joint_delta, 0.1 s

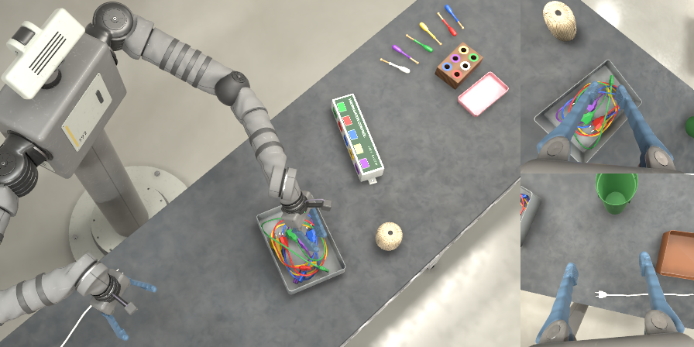R joints 91 81 -80 127 115 -103 78, 461 -380 244, 34 0 -94, 0 -100 0, 124. L joints 70 9 -60 60 70 -86 72, 776 35 137, 50 -14 -85, 2 -98 18, 34. Camera 974 -544 2145, -20 32 -93, 88 47 -3

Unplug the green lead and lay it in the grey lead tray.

R500499500500500499501500 L487618517685576400576500
